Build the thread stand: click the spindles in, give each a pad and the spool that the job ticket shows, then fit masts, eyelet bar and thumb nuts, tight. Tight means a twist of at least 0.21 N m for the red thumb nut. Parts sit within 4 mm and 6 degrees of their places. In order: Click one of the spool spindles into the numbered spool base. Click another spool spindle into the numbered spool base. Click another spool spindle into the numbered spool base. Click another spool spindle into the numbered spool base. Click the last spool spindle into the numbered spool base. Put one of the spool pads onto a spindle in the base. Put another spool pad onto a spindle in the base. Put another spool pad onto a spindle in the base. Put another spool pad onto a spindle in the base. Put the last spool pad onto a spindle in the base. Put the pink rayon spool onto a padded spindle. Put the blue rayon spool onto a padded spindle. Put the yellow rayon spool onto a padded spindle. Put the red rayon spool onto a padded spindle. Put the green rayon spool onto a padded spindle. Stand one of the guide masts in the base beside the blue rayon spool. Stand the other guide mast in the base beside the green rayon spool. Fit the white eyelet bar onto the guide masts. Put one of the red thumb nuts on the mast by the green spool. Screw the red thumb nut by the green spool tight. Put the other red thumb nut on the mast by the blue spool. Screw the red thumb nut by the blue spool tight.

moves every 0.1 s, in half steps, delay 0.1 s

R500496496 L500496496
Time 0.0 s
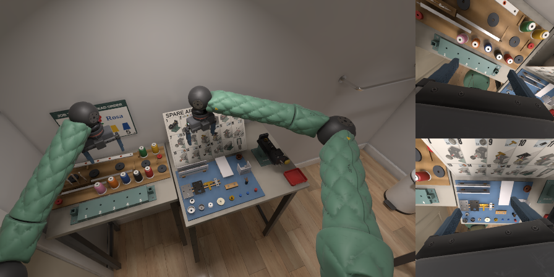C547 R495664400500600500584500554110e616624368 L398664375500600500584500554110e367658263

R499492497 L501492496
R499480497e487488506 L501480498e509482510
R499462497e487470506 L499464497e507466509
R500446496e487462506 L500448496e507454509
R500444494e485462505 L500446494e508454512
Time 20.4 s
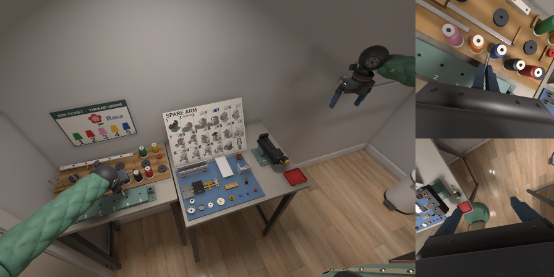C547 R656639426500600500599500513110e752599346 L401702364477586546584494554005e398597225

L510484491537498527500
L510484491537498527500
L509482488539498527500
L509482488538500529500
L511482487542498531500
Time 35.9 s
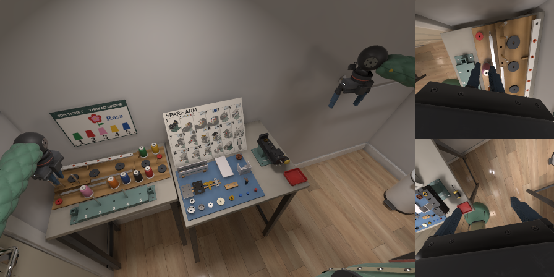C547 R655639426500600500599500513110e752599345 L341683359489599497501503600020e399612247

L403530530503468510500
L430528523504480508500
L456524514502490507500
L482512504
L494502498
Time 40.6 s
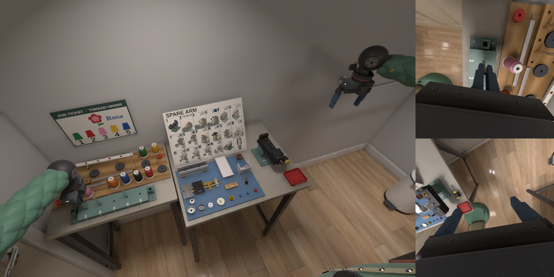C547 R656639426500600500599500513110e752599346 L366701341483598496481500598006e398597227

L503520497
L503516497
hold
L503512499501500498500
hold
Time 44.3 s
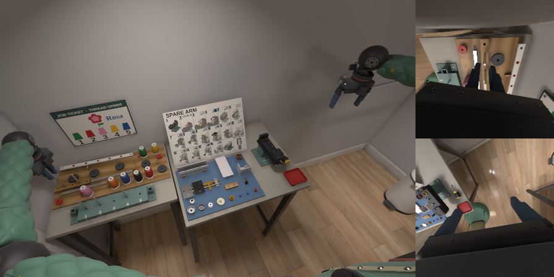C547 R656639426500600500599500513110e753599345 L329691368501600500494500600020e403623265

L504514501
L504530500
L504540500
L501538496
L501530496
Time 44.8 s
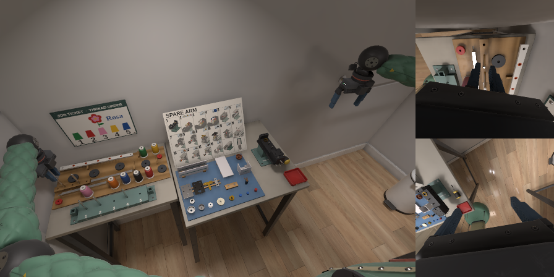C547 R656639426500600500599500513110e753599345 L330697369500600500494500600020e404625266

L502518494
L503506497
hold
hold
L503494497501500503480
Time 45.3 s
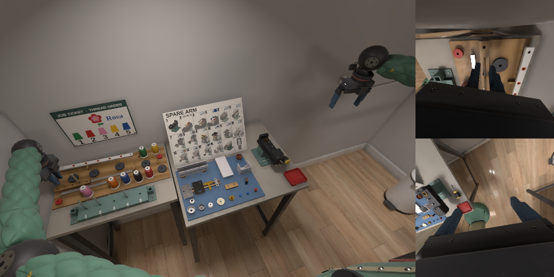C547 R656639426500600500599500513110e753599345 L329702368500600500494500600020e405628267

hold
hold
hold
hold
L503496499
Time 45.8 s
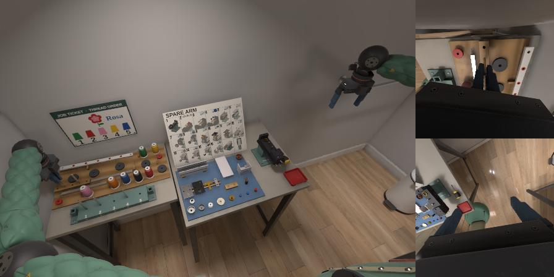C547 R656639426500600500599500513110e753599345 L329702368499600500494500600006e404627266

hold
hold
L503474497
L506450496
L524420492
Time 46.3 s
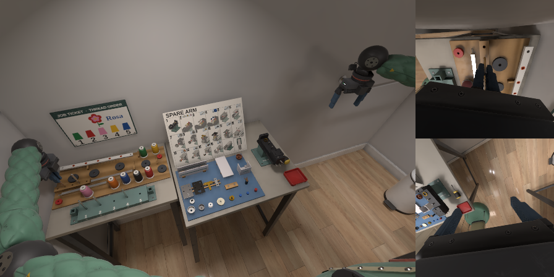C547 R655639426500600500599500513110e752599345 L330699368499600500494500600006e404627266

L549408484e484464462
L583418473e481456437
L607442465e482456429
L621472462e487460433
L627488462e490460441
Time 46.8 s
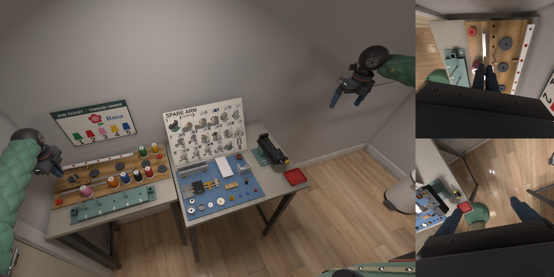C547 R656639426500600500599500513110e753599345 L347682363498600500494500600006e399615249

L629496463e494460447
L631498464e496458454
L627502464
L623512463
L611538467
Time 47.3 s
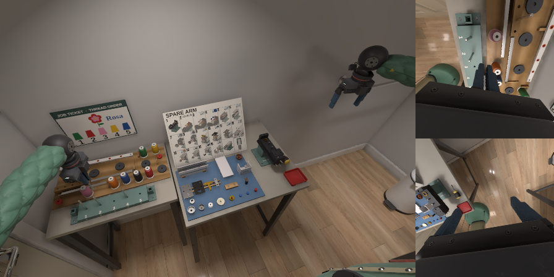C547 R656639426500600500599500513110e752599345 L379683355498600500494499600006e398601232

L587558473
L558564483
L527552491
L508528496
hold
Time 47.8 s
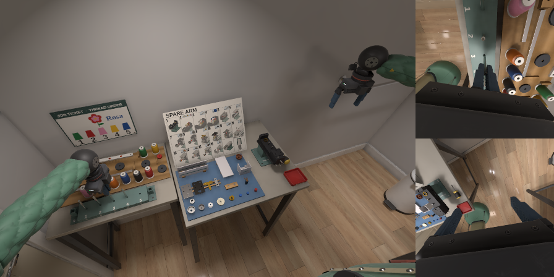C547 R655639426500600500599500513110e752599346 L395696350499600500494500600006e398599229

hold
hold
hold
L503496499
L503500499
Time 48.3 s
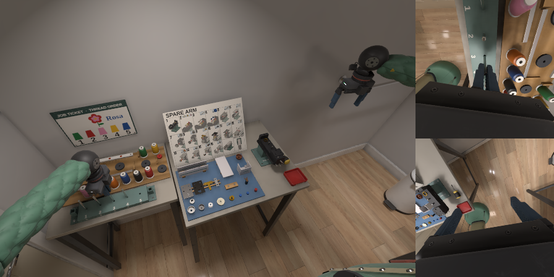C547 R656639426500600500599500513110e752599345 L395696350499600500494500600006e398599229

L503504499
L501508498
L501510496
L503514497
L503516497
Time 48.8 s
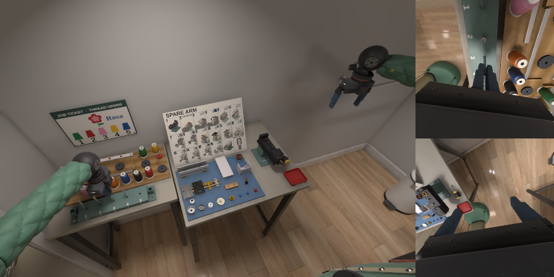C547 R655639426500600500599500513110e752599345 L395700350499600500494500600006e398600230

L503518499
L503522499
L503520499
L503514499
hold
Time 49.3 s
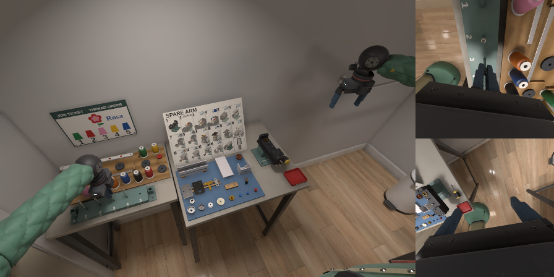C547 R656639426500600500599500513110e752599346 L395702350499600500494500600006e398602231

hold
L503504499
L503496497
hold
hold
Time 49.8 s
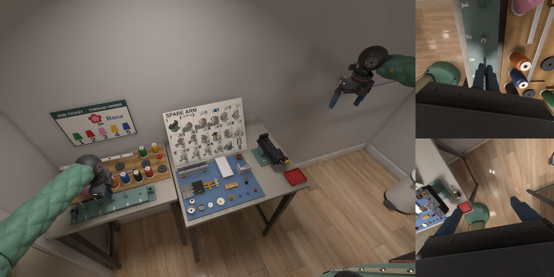C547 R655639426500600500599500513110e752599346 L395702350499600500494500600006e398602231

L503494497
hold
hold
hold
L503496499500500500514
hold
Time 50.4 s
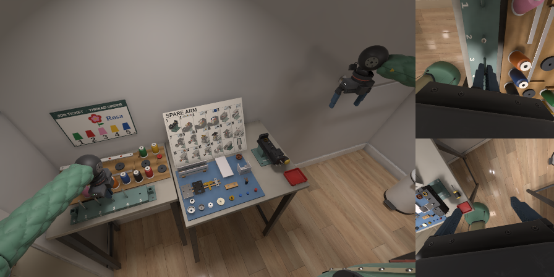C547 R655639426500600500599500513110e752599345 L395702350499600500494500600007e398602231

hold
hold
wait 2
L501474498
L501448498
L495414502
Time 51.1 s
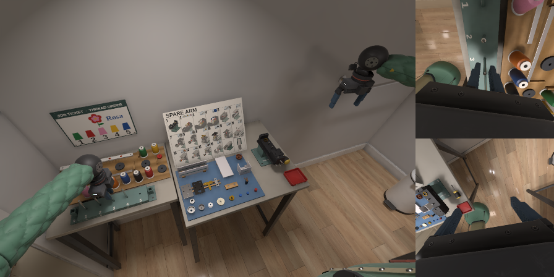C547 R655639426500600500599500513110e752599346 L395701350499600500494500600020e398601231

L482396508
L449402521
L420432536
L396472549
L386504553
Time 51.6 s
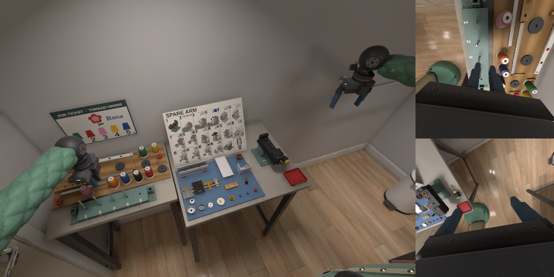C547 R656639426500600500599500513110e752599345 L385680354499600500494500600020e398599230

L386524553500500500500
L389528550
L395528546e517576603
L402530544e521568608
L428530533
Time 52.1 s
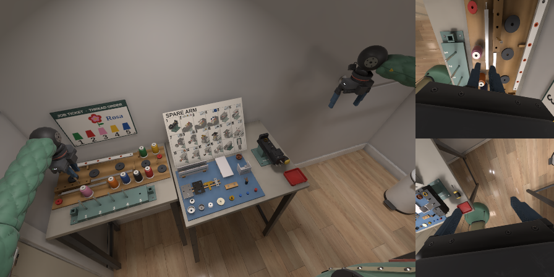C547 R655639426500600500599500513110e752599345 L356685368501600500494500600020e399616249

L456526520
L478516507
L494504500
hold
hold
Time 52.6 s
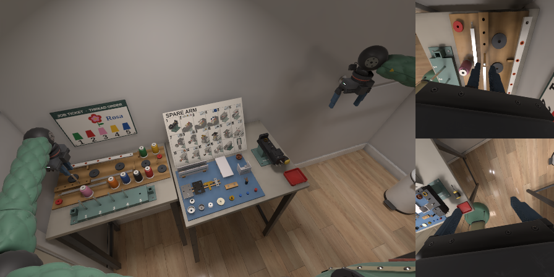C547 R655639426500600500599500513110e753599345 L345691373500600500494500600020e402623259

L503512499
L503528499
L503540499
L501538498
L501530496
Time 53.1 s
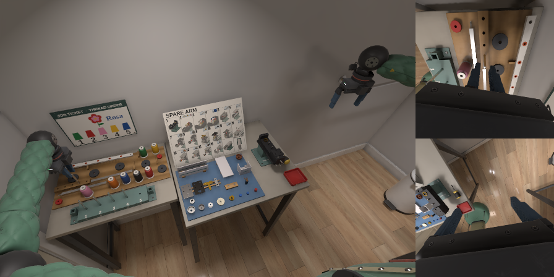C547 R656639426500600500599500513110e752599345 L345698373500600500494500600020e403626261

L503518497
L503506497
hold
hold
L503496497500500500480
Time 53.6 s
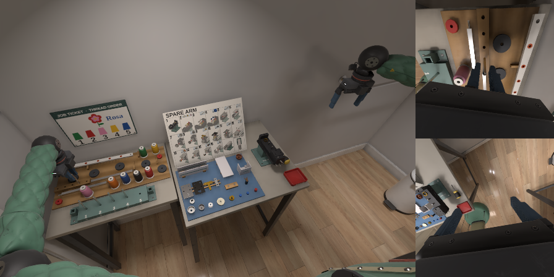C547 R656639426500600500599500513110e753599345 L345702373500600500494500600020e403627261

hold
hold
L501494498
hold
hold
L503476497
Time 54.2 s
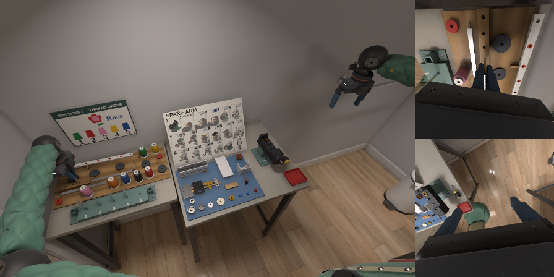C547 R655639426500600500599500513110e752599345 L345702373500600500494500600006e403627261

L512456496
L545446489
L582450482
L607456476
L618462476e490468458
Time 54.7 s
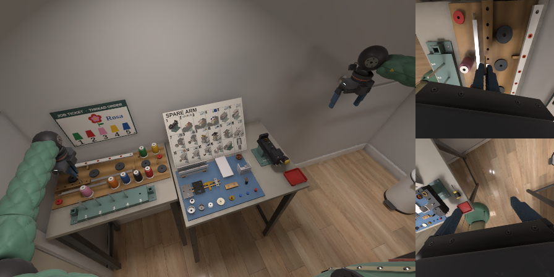C547 R655639426500600500599500513110e753599345 L353693372499600500494500600006e401622254

L622468477e492472469
L621468479e495474474
L621470479
L620470477
L621470475
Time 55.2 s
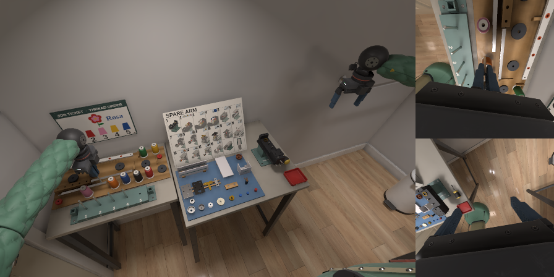C547 R656639426500600500599500513110e752599345 L386685366499600500494500600006e398609240

L624470476
L624484476
L620506477
L597544481
L567568487
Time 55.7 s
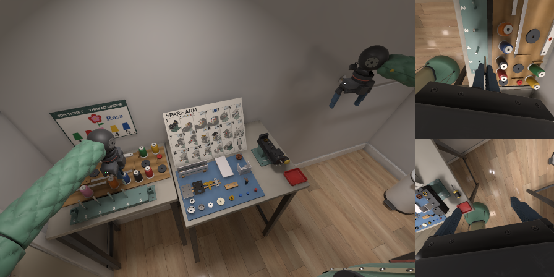C547 R656639426500600500599500513110e752599345 L413682361499600500494500600006e398606236

L539572493
L516550497
L505524498
L503504497
hold
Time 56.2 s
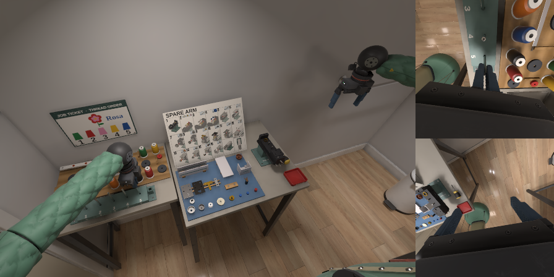C547 R655639426500600500599500513110e752599346 L422697359500600500494500600006e398611238

hold
L503500499
L503506499
L501510498
L501512496
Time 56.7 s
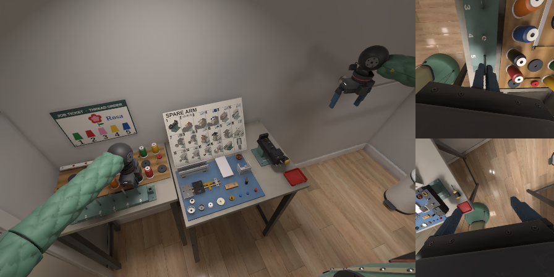C547 R656639426500600500599500513110e752599346 L422697359500600500494500600006e398611238

L503514497
L503518497
L503520499
L501522498
L501518496
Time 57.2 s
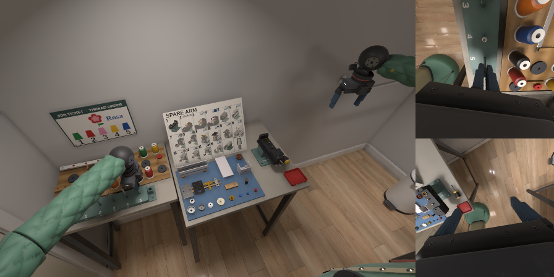C547 R656639426500600500599500513110e752599346 L422701359500600500494500600006e398613239

hold
hold
L503502497
L503496497
L503494497
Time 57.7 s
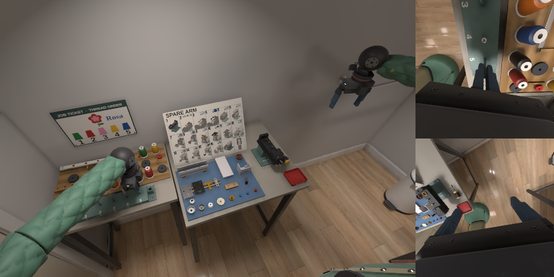C547 R656639426500600500599500513110e752599346 L422703359499600500494500600006e399613239

hold
hold
hold
L503494497500500500514
hold
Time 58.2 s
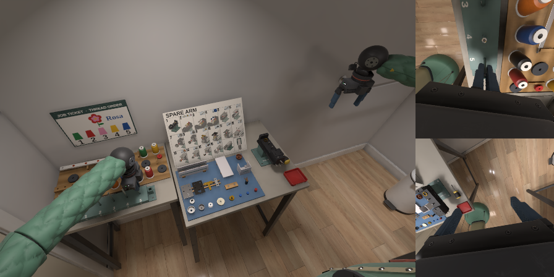C547 R656639426500600500599500513110e752599345 L422703359499600500494500600006e398613239

hold
L501496498
hold
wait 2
L503476499
L503452499
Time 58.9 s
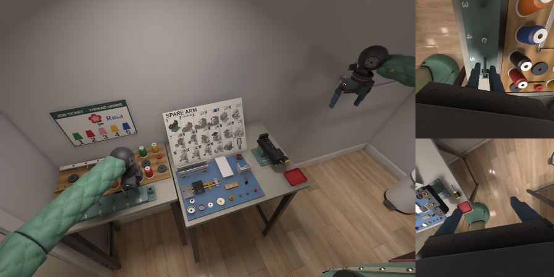C547 R655639426500600500599500513110e752599346 L422702359500600500494500600020e398613239

L503422503
L510406512500500500536
L526424544e505530549
L543466574
L553516593
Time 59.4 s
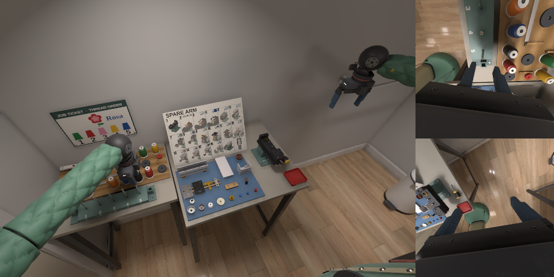C547 R656639426500600500599500513110e752599345 L424686363500600500494500600049e398611240

L551552592
L549570587
L548572582
L544570570
L539570560
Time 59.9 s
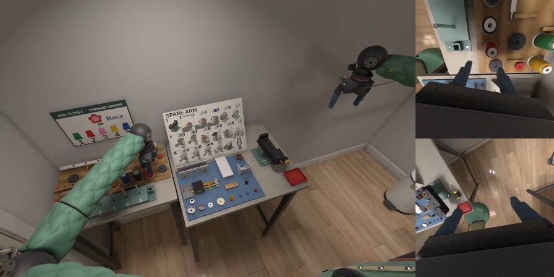C547 R655639427500600500599500513110e752599346 L436698386500600499494501600056e405633263

L528560540
L515546523
L504522508
hold
hold
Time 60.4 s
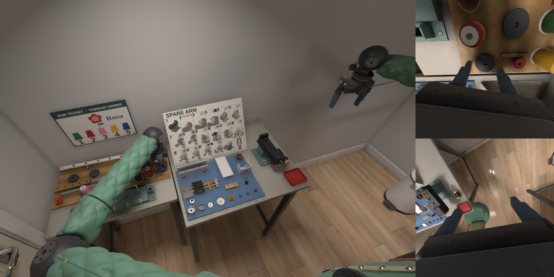C547 R656639426500600500599500513110e752599345 L442712396500600500494500600056e411643273

hold
hold
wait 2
L501498498
hold
hold
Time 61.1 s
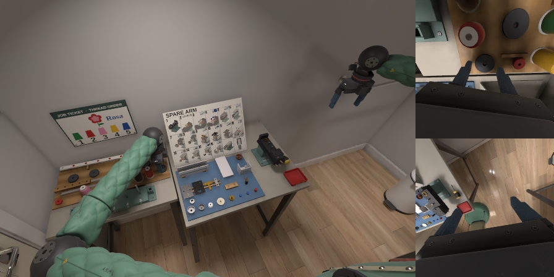C547 R656639426500600500599500513110e752599345 L442712396500600500494500600056e411643273

hold
L501510498
L501524498e511514517
L503528497e511514517
L503520499
hold
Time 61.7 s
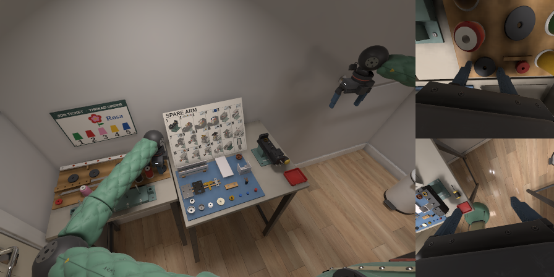C547 R656639426500600500599500513110e752599345 L442717396500600500494500600056e412644273

L501500498
hold
L501496498500500500485
hold
hold
hold
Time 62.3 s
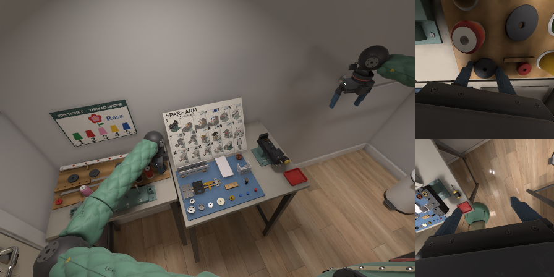C547 R656639426500600500599500513110e752599345 L442718396500600500494500600045e412645274

hold
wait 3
L501478496
L500454494
L495422485
L486404469
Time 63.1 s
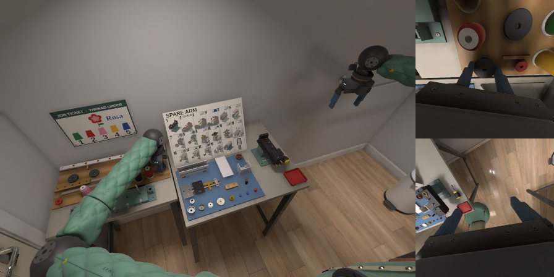C547 R656639426500600500599500513110e752599345 L442713396500600500494500600045e411643273

L470402444
L459420422
L449442404
L445464396
L445480396
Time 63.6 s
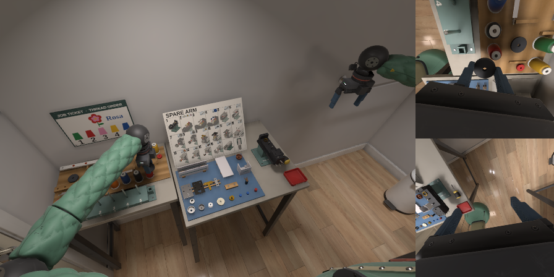C547 R656639426500600500599500513110e752599345 L432693378500600500494500600045e403628257

L449488402
L464498426
L477506453
L489506477
L497500490
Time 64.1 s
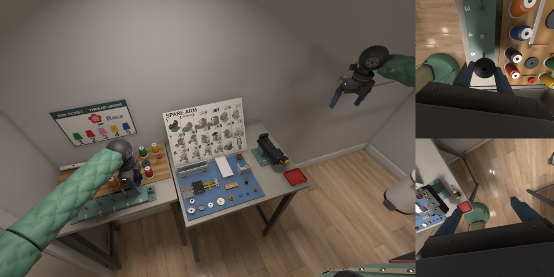C547 R656639426500600500599500513110e752599345 L422693360500600500494500600045e398611238

hold
hold
hold
hold
hold
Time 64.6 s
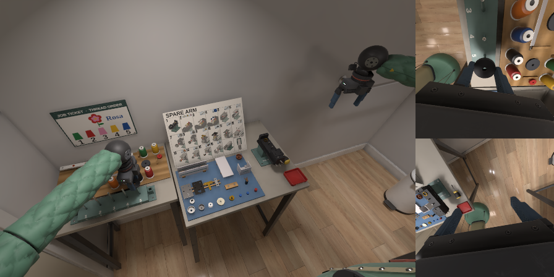C547 R655639426500600500599500513110e752599346 L422693359500600500494500600045e398610237

L503496497
hold
L503496499
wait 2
L503500499
L503506499
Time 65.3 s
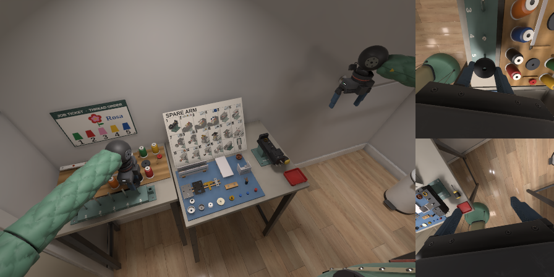C547 R655639426500600500599500513110e752599346 L422693359500600500494500600045e398610237

L503512499
L503516499
L503526499
L503538499
L503550497
